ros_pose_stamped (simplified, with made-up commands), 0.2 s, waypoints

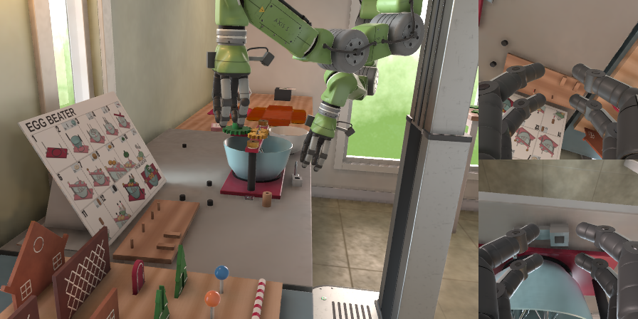R 252 123 894, 25 3 -97, -12 99 0, 36, tips 18 -26 146, 18 26 146, -18 26 146, -18 -25 147. L 437 468 1087, 0 0 -100, -41 91 0, 27, tips 19 21 147, 18 -21 147, -18 -21 147, -18 21 147. Base. Camera 289 1304 1269, 14 -94 -31, -99 -16 3
right_pose: {position: {x: 0.2519, y: 0.1228, z: 0.8935}, orientation: {x: -0.059, y: 0.990, z: 0.006, w: 0.128}}
right_gripper: {position: 0.0358}
right_thumb: {thumb_x: 0.0183, thumb_y: -0.0260, thumb_z: 0.1464}
right_index: {index_x: 0.0184, index_y: 0.0258, index_z: 0.1464}
right_middle: {middle_x: -0.0184, middle_y: 0.0260, middle_z: 0.1463}
right_ring: {ring_x: -0.0184, ring_y: -0.0254, ring_z: 0.1466}
left_pose: {position: {x: 0.4366, y: 0.4677, z: 1.0866}, orientation: {x: -0.208, y: 0.978, z: -0.001, w: 0.001}}
left_gripper: {position: 0.0266}
left_thumb: {thumb_x: 0.0186, thumb_y: 0.0212, thumb_z: 0.1465}
left_index: {index_x: 0.0184, index_y: -0.0214, index_z: 0.1467}
left_middle: {middle_x: -0.0184, middle_y: -0.0212, middle_z: 0.1467}
left_ring: {ring_x: -0.0184, ring_y: 0.0207, ring_z: 0.1469}
base: {forward: 0.0000, left: 0.0000, turn_left: 0.000}

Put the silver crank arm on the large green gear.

right_pose: {position: {x: 0.2534, y: 0.1230, z: 0.8881}, orientation: {x: -0.061, y: 0.990, z: 0.006, w: 0.128}}
right_gripper: {position: 0.0366}
right_thumb: {thumb_x: 0.0183, thumb_y: -0.0267, thumb_z: 0.1466}
right_index: {index_x: 0.0184, index_y: 0.0259, index_z: 0.1463}
right_middle: {middle_x: -0.0184, middle_y: 0.0255, middle_z: 0.1462}
right_ring: {ring_x: -0.0184, ring_y: -0.0249, ring_z: 0.1461}
left_pose: {position: {x: 0.4368, y: 0.4676, z: 1.0869}, orientation: {x: -0.205, y: 0.979, z: 0.002, w: 0.000}}
left_gripper: {position: 0.0271}
left_thumb: {thumb_x: 0.0187, thumb_y: 0.0214, thumb_z: 0.1466}
left_middle: {middle_x: -0.0184, middle_y: -0.0219, middle_z: 0.1467}
left_ring: {ring_x: -0.0184, ring_y: 0.0208, ring_z: 0.1469}
base: {forward: 0.0006, left: 0.0004, turn_left: 0.000}
